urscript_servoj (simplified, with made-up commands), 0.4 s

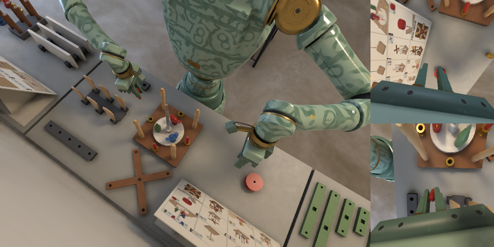R joints 71 49 -93 121 95 -80 -9, 350 -138 109, -7 25 -97, 97 25 -1, 13. L joints 45 71 -41 129 100 -106 -2, 416 328 229, 29 -1 -96, -95 -8 -29, 24. Torso joints 348. Base. Camera 642 237 832, -36 -18 -92, -54 84 5
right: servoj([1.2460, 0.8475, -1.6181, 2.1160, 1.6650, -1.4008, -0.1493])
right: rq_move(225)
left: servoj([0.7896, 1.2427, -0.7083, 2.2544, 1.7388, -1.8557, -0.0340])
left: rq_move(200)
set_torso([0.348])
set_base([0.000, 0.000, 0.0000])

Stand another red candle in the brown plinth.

right: servoj([1.2695, 0.5730, -1.6089, 1.9214, 1.6081, -1.4048, 0.1832])
right: rq_move(255)
left: servoj([0.7895, 1.2421, -0.7085, 2.2555, 1.7384, -1.8557, -0.0327])
